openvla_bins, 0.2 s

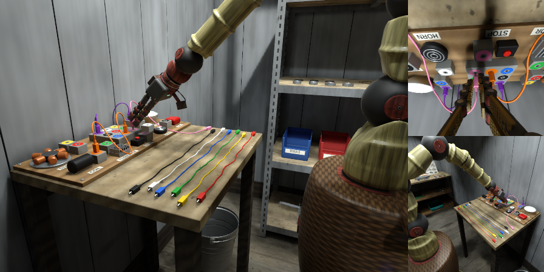R -227 -60 918, -66 58 47, -39 27 -88, 11. Base. Camera 310, 0 -95 -31

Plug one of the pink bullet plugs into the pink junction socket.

128 132 130 128 128 128 0 128 128 128
